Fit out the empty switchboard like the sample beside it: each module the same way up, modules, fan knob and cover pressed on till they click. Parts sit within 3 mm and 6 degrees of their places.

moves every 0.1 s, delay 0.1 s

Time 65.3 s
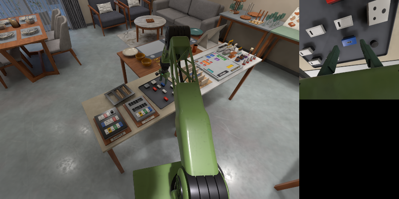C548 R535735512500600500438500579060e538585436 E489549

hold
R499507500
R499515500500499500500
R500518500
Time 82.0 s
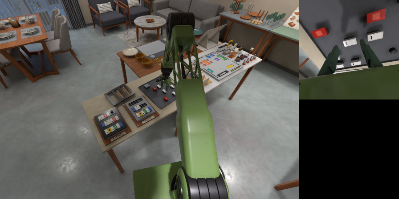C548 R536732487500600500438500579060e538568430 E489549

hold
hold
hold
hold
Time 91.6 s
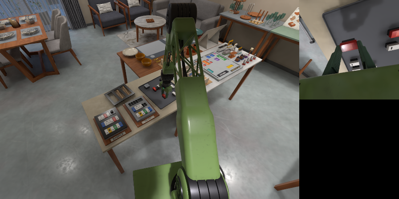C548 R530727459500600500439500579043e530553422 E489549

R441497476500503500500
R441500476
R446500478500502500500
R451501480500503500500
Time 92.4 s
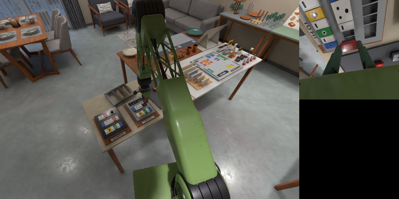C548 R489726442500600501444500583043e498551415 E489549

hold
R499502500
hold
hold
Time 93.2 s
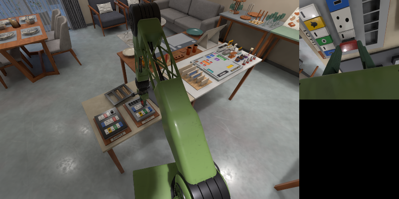C548 R486733441500600500444500583043e495557417 E489549

R500511500
R500512500
R500514500500501500504
R500515500
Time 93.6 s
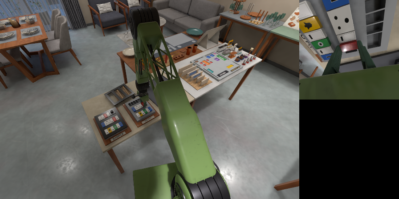C548 R486737441500600501444499583043e494560419 E489549

R500516500
R500516500499500499500
R500506500
R500501500
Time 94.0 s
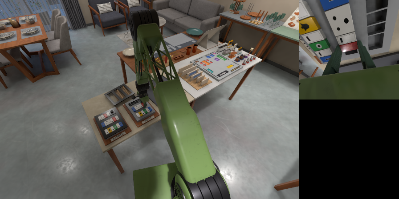C548 R486738441500600501445499583044e494562420 E489549

R500499500
hold
hold
R500499500499500500510
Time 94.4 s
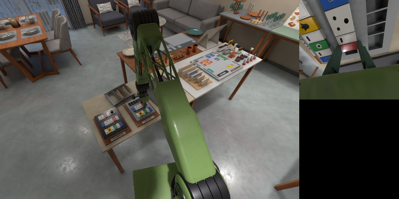C548 R486738441500600501445499583044e494561419 E489549

R500499500499500500509
hold
hold
R501493502500500500507
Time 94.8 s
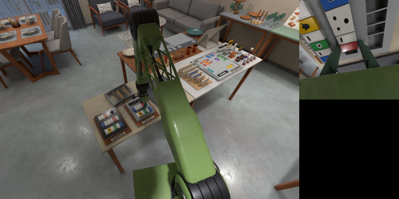C548 R486738441500600500445500583053e494561419 E489549

R503480505
R509475515500499500500
R519481530
R527491544500499500500
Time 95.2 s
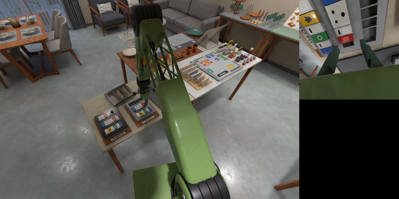C548 R489730446500600500444500583060e497556418 E489549

R531496551500498500500
R532499553
R532500554500498500500
R533500554501498500500
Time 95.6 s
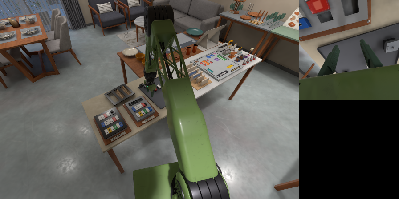C548 R504729471500600499442500581060e514560424 E489549

R533500554501498499500
R531501551
R528503547500498500500
R525504541
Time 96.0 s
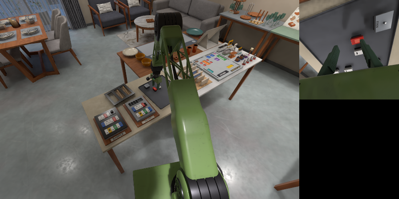C548 R518729493500600499440501580060e525569430 E489549

R520509533501499500500
R513512522501499500500
R506514511
R502510504
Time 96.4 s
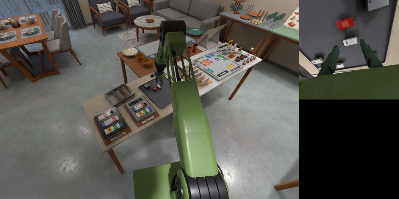C548 R524733503500600499438500579060e530577433 E489549

R500506500
hold
hold
hold
R500507501
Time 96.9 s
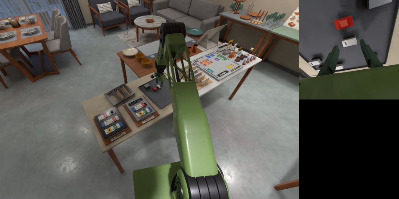C548 R524735504500600500439500579060e530580434 E489549

R500514502
R500517502
R500514500500499500478
R501509499
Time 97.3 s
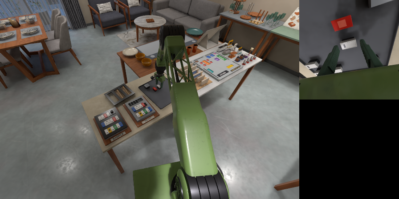C548 R524740504500600500439500579060e530584435 E489549

hold
hold
hold
hold
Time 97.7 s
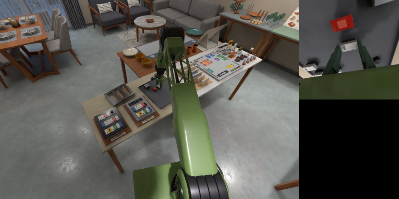C548 R524742504500600500438500578044e530586436 E489549

R500499500501500500493
hold
hold
hold
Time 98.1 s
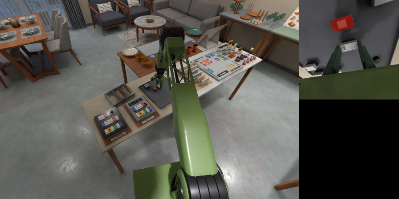C548 R524742504500600501438499578043e530585435 E489549

hold
hold
R499486500
R498471497
R492463486500501500500
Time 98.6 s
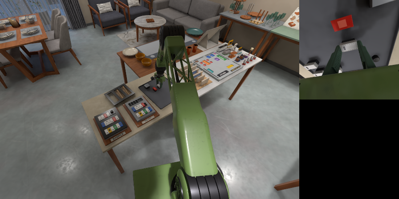C548 R524736504500600501438499578043e530580434 E489549

R485467473499502500500
R477478460
R473489451499501500500
R471497447500502500500
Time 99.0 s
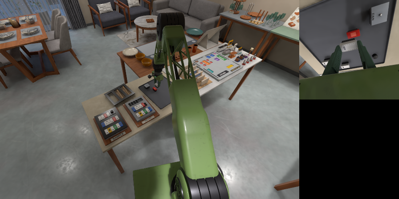C548 R515726488500600501440500580043e523564427 E489549

R470499446500502500500
R470500445499502500500
R470500447499502500500
R472501450499502500500
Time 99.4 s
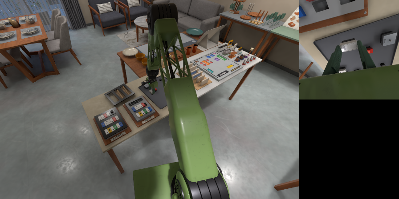C548 R504725467500600501442499581043e514557422 E489549

R475500455
R479502462499501500500
R483503470499502500500
R489505481
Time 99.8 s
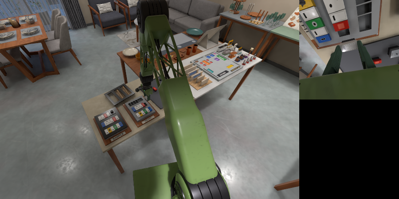C548 R494726448500600500444500583043e503552417 E489549

R494507490
R498506496
hold
hold
